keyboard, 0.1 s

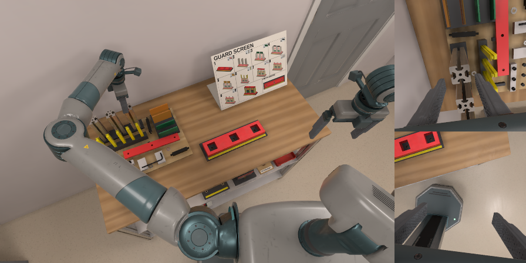R 434 706 352, 0 100 0, 100 0 -1, 128. L -358 870 595, -14 99 -6, 40 0 -92, 58. Base. Camera 1084, -3 89 46, 100 3 0

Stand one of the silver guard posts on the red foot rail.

L> d1 f5
